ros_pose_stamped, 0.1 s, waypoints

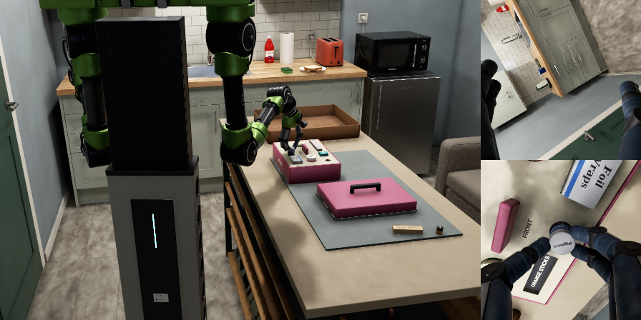R 455 -425 115, 0 0 -100, -68 74 0, 19, tips 0 -19 145, 12 18 146, -12 17 146. L 499 351 307, 89 -10 -45, -36 45 -82, 126, tips 0 75 145, 12 -74 147, -12 -74 147. Base. Camera -1432 -330 827, 92 5 -38, 5 -100 -2
right_pose: {position: {x: 0.4554, y: -0.4253, z: 0.1146}, orientation: {x: 0.363, y: -0.932, z: -0.001, w: 0.001}}
right_gripper: {position: 0.0194}
right_thumb: {thumb_x: 0.0000, thumb_y: -0.0189, thumb_z: 0.1447}
right_index: {index_x: 0.0115, index_y: 0.0180, index_z: 0.1463}
right_middle: {middle_x: -0.0115, middle_y: 0.0172, middle_z: 0.1462}
left_pose: {position: {x: 0.4993, y: 0.3507, z: 0.3067}, orientation: {x: -0.424, y: 0.739, z: -0.309, w: 0.423}}
left_gripper: {position: 0.1261}
left_thumb: {thumb_x: 0.0000, thumb_y: 0.0752, thumb_z: 0.1454}
left_index: {index_x: 0.0115, index_y: -0.0741, index_z: 0.1465}
left_middle: {middle_x: -0.0115, middle_y: -0.0741, middle_z: 0.1465}
base: {forward: 0.0000, left: 0.0000, turn_left: 0.000}

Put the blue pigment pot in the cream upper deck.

right_pose: {position: {x: 0.4576, y: -0.4251, z: 0.1086}, orientation: {x: 0.363, y: -0.932, z: -0.001, w: 0.001}}
right_gripper: {position: 0.0052}
right_thumb: {thumb_x: 0.0000, thumb_y: -0.0124, thumb_z: 0.1426}
right_index: {index_x: 0.0115, index_y: 0.0119, index_z: 0.1444}
right_middle: {middle_x: -0.0115, middle_y: 0.0122, middle_z: 0.1448}
left_pose: {position: {x: 0.4996, y: 0.3499, z: 0.3068}, orientation: {x: -0.428, y: 0.738, z: -0.308, w: 0.421}}
base: {forward: 0.0004, left: 0.0000, turn_left: 0.000}
